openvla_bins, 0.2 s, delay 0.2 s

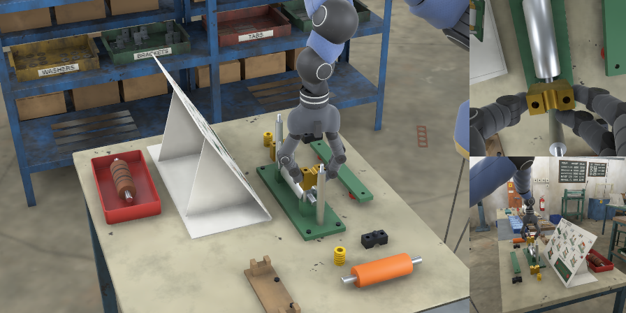R 170 37 1622, 3 84 54, 99 -9 8, 37, tips 0 -32 176, 15 36 179, -15 21 176. Base. Camera 1034, -3 -84 -54

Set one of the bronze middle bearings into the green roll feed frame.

129 137 133 128 128 128 38 128 128 128 128 128 128 128 128 128 128 128 128
